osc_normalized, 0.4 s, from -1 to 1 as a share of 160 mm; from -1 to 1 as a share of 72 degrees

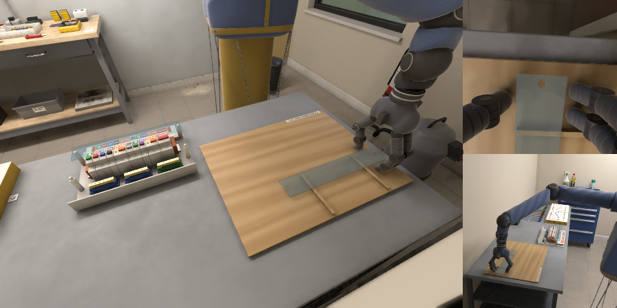R 777 284 891, 2 2 -100, 94 34 2, 63, tips 0 -43 176, 15 42 178, -15 42 179. Base. Camera 1186 -134 1337, -70 1 -71, 5 100 -3

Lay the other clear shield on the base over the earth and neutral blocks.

[0.002, 0.001, -0.002, 0.000, 0.000, 0.000, 0.25, 0.000, 0.026, 0.001, 0.000, -0.031, 0.000, 0.000, -0.034, 0.000, 0.000, 0.000, 0.000]
